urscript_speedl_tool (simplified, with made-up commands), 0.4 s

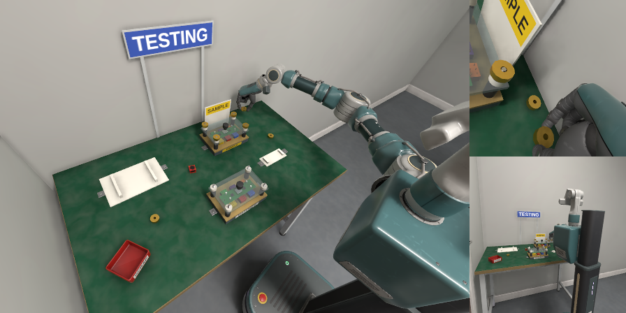R 116 614 857, 0 100 0, -97 0 26, 10, tips 15 29 124, 16 64 126, 6 44 68, -10 40 60, -21 39 54. Base. Camera 1460, 9 75 66, 99 -12 0

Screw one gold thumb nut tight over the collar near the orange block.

speedl(in_tool([0.184, -0.049, -0.112, 0.00, -0.02, -0.23]), a=5)
rq_move(255)
set_thumb([0.000, 0.000, 0.000])
set_index([0.000, 0.000, 0.000])
set_middle([0.000, 0.000, -0.008])
set_ring([0.000, 0.001, -0.003])
set_little([-0.001, 0.003, -0.006])
set_base([0.000, 0.000, 0.000])
